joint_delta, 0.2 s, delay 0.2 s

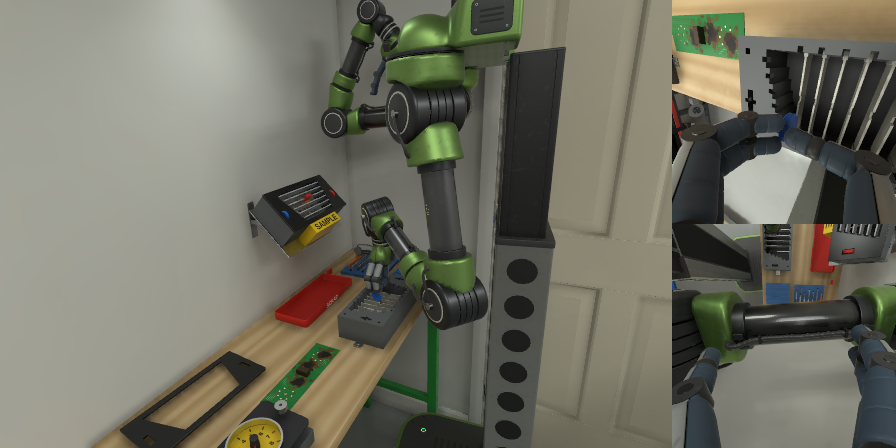R joints 2 80 130 1 111 -1, 253 -229 1514, 0 0 -100, 100 0 0, 126, tips 0 -75 146, 12 74 147, -12 74 147. L joints -47 -21 135 11 -105 134, 241 91 958, 4 44 -89, -10 -89 -45, 0, tips 0 9 128, 12 -8 131, -12 -9 130. Torso joints 708. Base. Camera -54 969 1471, 40 -86 -31, -92 -40 -7

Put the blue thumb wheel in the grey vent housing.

R500499499500501501500 L665427528515510333499t500497499i500506497m500505497 B500500500
